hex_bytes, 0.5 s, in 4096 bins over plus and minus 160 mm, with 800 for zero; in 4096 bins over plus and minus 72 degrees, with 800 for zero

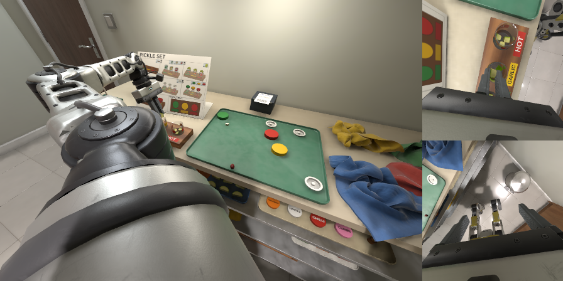R 367 122 -69, 0 100 0, 46 0 -89, 110. L -227 344 568, 32 94 -14, -41 0 -91, 12. Base. Head 63 42. Camera 438, 0 67 75, 100 0 0

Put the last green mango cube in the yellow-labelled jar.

8008008008008008000007EF80581D800800800E8D800800800800800
